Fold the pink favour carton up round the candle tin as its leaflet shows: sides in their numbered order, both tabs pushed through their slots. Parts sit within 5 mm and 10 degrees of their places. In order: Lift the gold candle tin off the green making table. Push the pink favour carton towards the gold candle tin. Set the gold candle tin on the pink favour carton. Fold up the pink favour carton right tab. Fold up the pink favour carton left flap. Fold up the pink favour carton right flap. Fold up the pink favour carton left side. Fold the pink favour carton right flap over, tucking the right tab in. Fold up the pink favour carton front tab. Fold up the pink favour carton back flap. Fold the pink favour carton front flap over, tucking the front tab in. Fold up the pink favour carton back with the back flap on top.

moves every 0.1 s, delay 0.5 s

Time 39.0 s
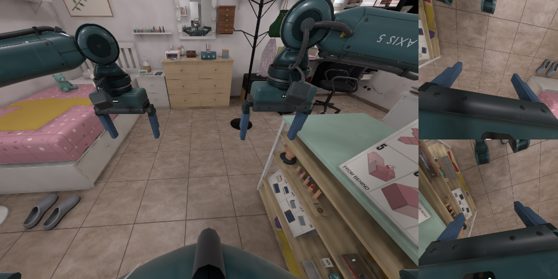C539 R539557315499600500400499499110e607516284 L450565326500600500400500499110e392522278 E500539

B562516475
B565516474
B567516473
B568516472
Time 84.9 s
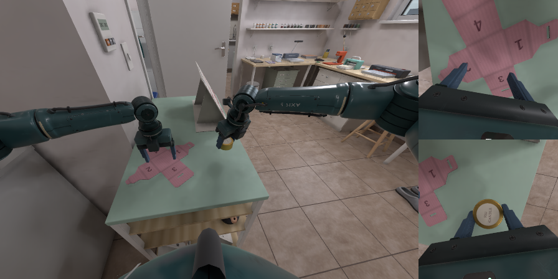C539 R520593353483595525583500556059e592529300 L457605341500600505599500516090e399541292 E500539

hold
R500500500
hold
hold
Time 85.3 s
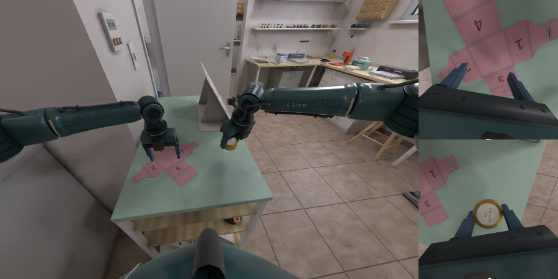C539 R524593353483595526584500554059e594529299 L460605342499600505599500514090e402542293 E500539

hold
L495500496500485499500
L490500492499469498500
L487500491499465498500
L486500490499465499476
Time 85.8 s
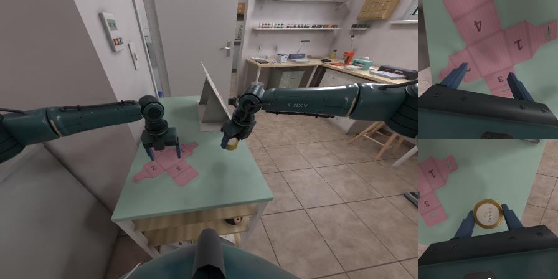C539 R524593353483595526584500554059e595529298 L460605342499600505599500514090e402542294 E500539

L484500488499464499500e487497489
L482500487499464499500
L481499486499465499500
L480499486499465498500
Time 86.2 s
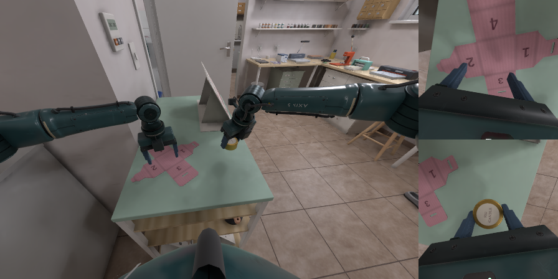C539 R524593353483595526584500554059e595529298 L458605340500600504590498543090e400542292 E500539

L480499486499464499500
L480500485499464499500
L481500486499465499500e485499482
Re500497500 L482500487499465499500e488497484
